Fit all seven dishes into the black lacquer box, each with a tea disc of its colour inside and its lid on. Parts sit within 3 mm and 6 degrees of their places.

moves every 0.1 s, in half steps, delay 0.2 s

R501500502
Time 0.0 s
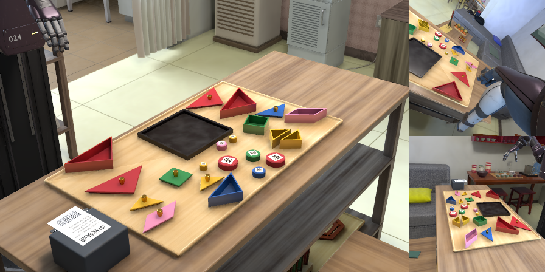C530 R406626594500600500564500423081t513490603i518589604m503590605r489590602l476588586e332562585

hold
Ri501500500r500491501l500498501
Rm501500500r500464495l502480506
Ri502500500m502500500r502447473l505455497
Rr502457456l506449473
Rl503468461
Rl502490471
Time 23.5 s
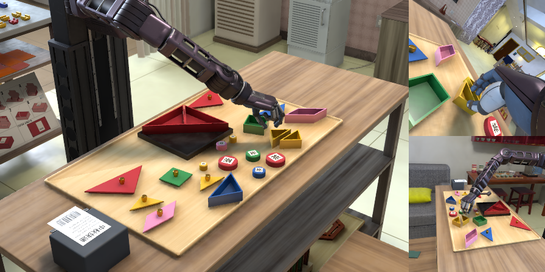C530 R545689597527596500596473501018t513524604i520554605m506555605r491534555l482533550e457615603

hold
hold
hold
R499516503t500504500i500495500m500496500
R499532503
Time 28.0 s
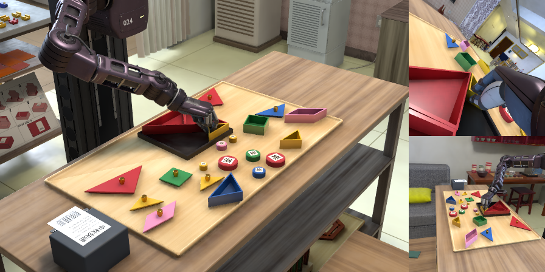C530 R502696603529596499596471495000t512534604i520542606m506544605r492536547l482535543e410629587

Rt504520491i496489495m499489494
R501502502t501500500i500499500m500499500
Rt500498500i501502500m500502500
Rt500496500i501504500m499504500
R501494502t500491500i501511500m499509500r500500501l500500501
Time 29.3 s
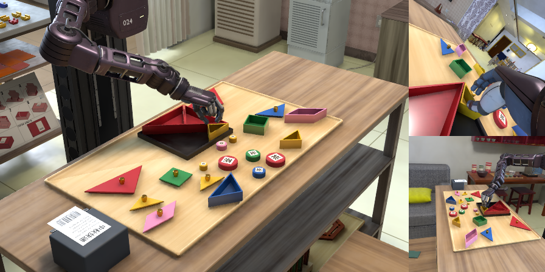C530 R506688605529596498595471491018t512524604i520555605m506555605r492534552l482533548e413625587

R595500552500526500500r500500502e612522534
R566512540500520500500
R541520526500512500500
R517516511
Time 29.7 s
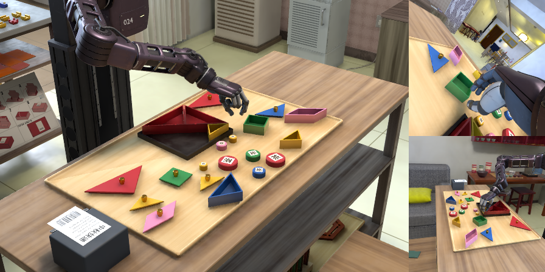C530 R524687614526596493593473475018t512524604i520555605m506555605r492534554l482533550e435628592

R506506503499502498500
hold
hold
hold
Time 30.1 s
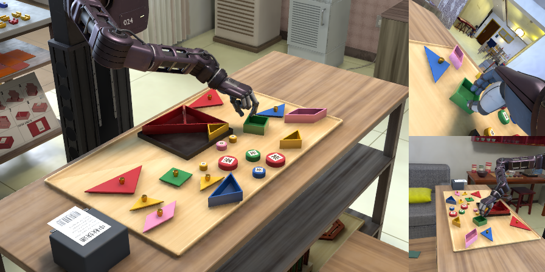C530 R530690617526596491591473469018t512524604i520555605m506555605r492534555l482533550e442631595

hold
R499516503t500504500i500495500m500495500
R499532503
R499534503i500495500m500495500
R499526503t500503500i500495500m500495500
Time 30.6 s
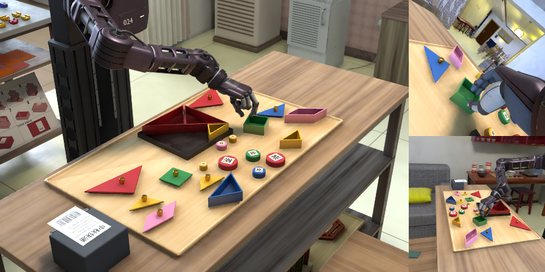C530 R530691617526596491591472469016t512525604i520554605m506554605r492534555l482533550e442632595

Rt500503500i500495500m500495500
R499504503t500503500i500494500m500495500
Rt500504500i500495500m500495500
hold
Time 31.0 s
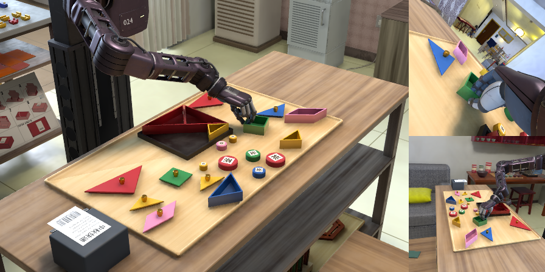C530 R529697617526596491591472469005t513529604i520547606m506547605r492534555l482533550e442636596

Rt501507498i498495498m499496498
R501496502t503522490i496488494m498490493r500500498l500500498
R501472502t505534479i495482490m498484488l501500498
R496444500498498501500t506536476i495481489m499482487r500500497e496456488
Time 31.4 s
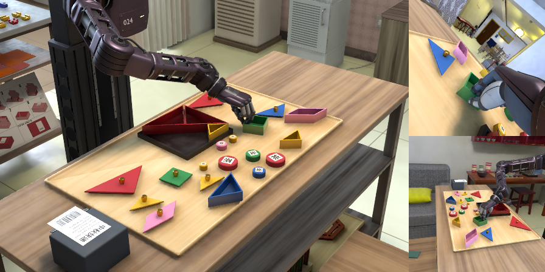C530 R529697617527596491591472469001t513531605i521544606m506544606r492534555l482533550e442636596

R473428491498494501500t506535477i495479488m500482488l501500498e469440475
R447430480500486500500t506534478r500500498
R415454467500478500500t505533478r500500498l500500498
R392480457500472500500m498481487r500500498l500500498
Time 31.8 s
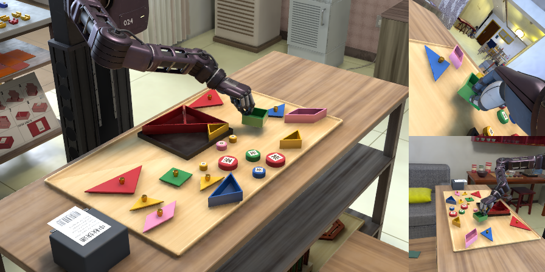C530 R528688616526596491592472471000t513535603i520544606m505543605r492534553l483533548e440629594

R380496452500470500500e365470478
R378500451501470502500r500500498l500500498
R387500455501470502500
R398502460500474500500
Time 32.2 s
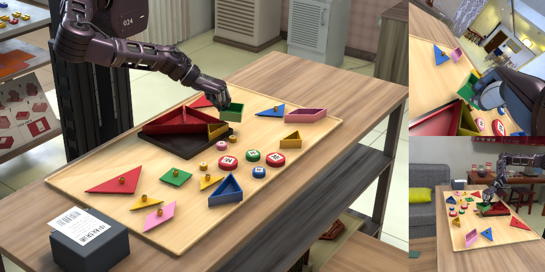C530 R511682609527596495595472485000t513535603i520543605m505543605r492534550l483533546e416622587

R426510471500480500500r499501499l500501499
R455520483500488500500
R480518492501494502500
R492510497
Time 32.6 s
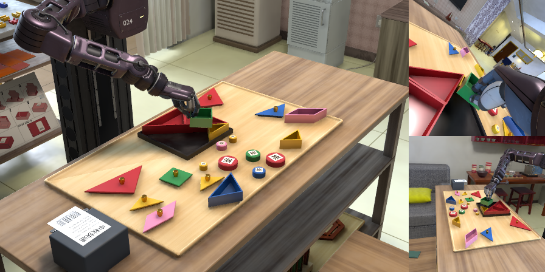C530 R488683600528596501596472504000t513535603i520543605m505543605r492534549l482533544e396616588

Rt505533479r500501499l500501499
hold
hold
hold
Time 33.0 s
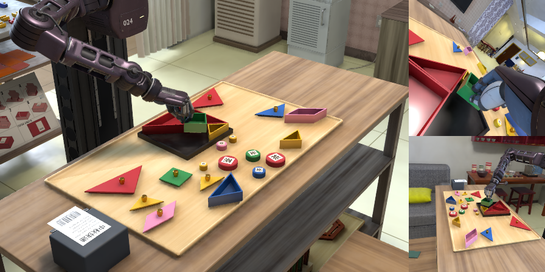C530 R485685598527596502596473506000t513534603i520543605m505543605r491535548l482534543e395615588

hold
R502498504
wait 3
R501506502501498493500
R500514500502496486500
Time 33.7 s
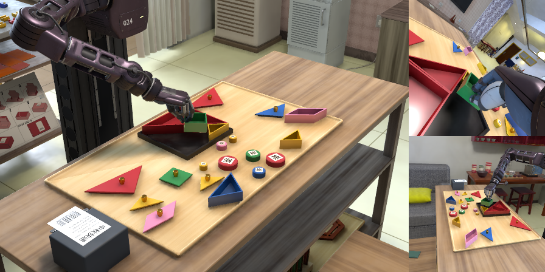C530 R486685599527596502596473506000t513534603i520543605m505543605r492535547l482535543e395615588

R497522499503496485500
R496526500501498488500
R499528503
R499526503t504533479r500501499
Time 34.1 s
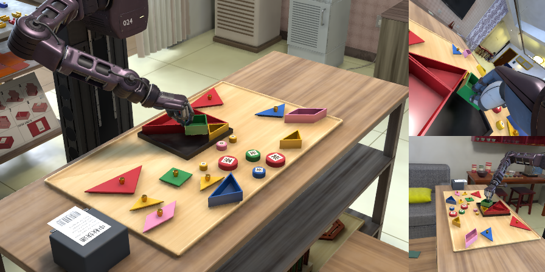C530 R486688598535594504593465508000t513534603i520543605m505543605r492535547l482535543e392621589

R502522504
R502520504
R505516504
R507512505
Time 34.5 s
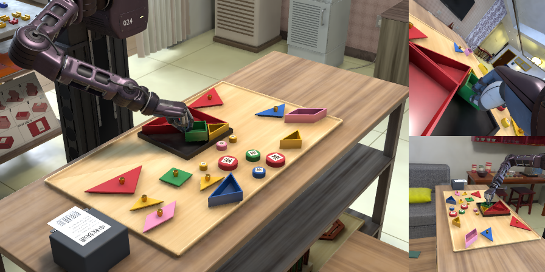C530 R486693599536593504593464508000t513534603i520543605m505543605r492536547l482535543e391628590

hold
hold
hold
R501502502t502526487i495483492m498485491
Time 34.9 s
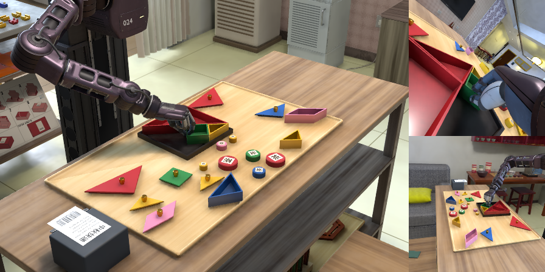C530 R487696599536593504593464508000t513534603i520543605m505543605r492536547l482535542e392630590

Rt500509497i499494498m499495498
Rt500499500i500501500m500501500
Rt500498500i499503500m500503500
R499494503t500496499i500506500m500505499
R499482503t500491500i500511499m500510499r500499503l500499501
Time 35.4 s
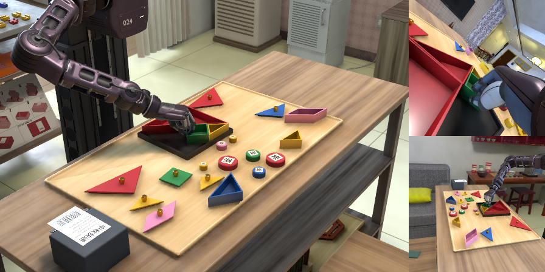C530 R487696599536593503593463508000t513533604i521544606m505544605r492536547l482535542e392630590

R501468502t500491501i499509499m500508500l500499504
R504462503t500495501i499505499r500498506
R522464500501506502500m500501500r500499503l501499505
R546472498501516502500t500501500i500499500
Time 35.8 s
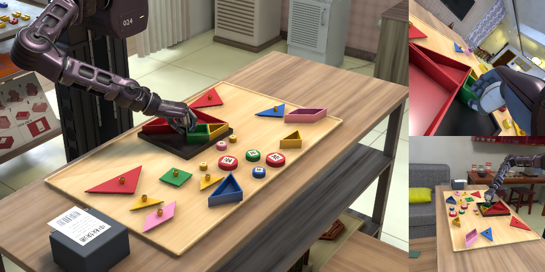C530 R487693599536593504593464508016t513525604i520554605m505554605r492535549l482534544e392628589

R580482499499526503500r500500502l500500503
R606492497499536503500e596534493
R625498494500542504500l500500501e618534497
R632498495500546504500r500500502e633534508
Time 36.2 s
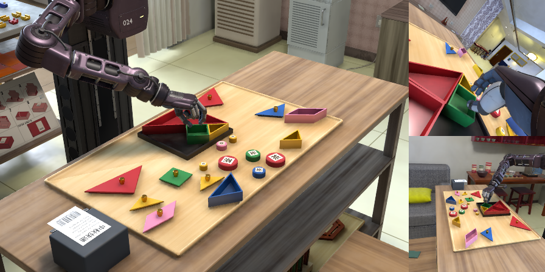C530 R495687599535594500594465499017t512524604i520554605m505554605r492534552l482533549e398627588

R633498496500546504500e642530521
R632498495500546504500e642524535
R632498495499546503500e646520551
R631498495499546503500e645516567
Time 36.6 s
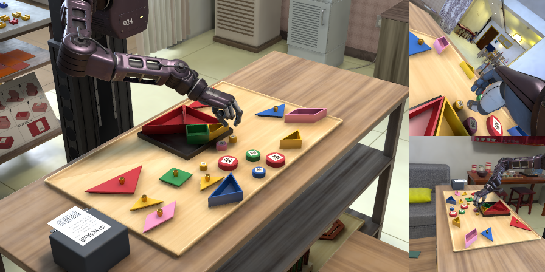C530 R520687597530595491590468471017t512525604i520554605m505554605r492534555l482533550e424633589

R626496496499544503500e642508582
R611498497501540502500e628506591
R580508499501530502500
R551518498500518500500
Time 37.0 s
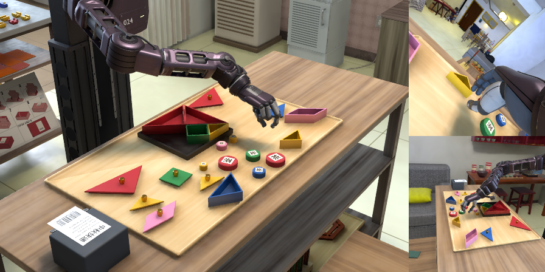C530 R546687595524596484578471445017t512525604i520554605m505554605r492534555l482533550e452636602

R524516499
hold
hold
R498500501
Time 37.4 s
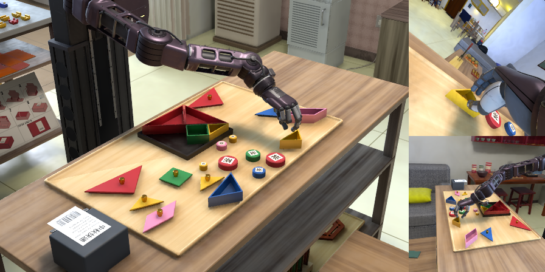C530 R558690595520596482570473434017t512525604i520554605m505554605r492534555l482533550e466638615

hold
hold
hold
hold
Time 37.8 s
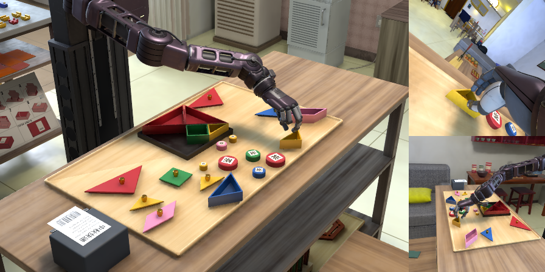C530 R558690594520596481570472434017t512525604i520554605m505554605r492534555l482533550e466638615

R496498502
hold
hold
R501498502
hold
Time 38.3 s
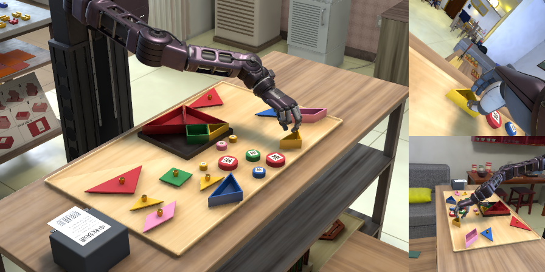C530 R558690594521596481570472434017t512525604i520554605m505554605r492534555l482533550e466638615

R499508503t500504500i500497500m500496500
R499524503498502501500
R499532503i500497500m500496500
R502528504500500500500t500503500i500497500m500496500
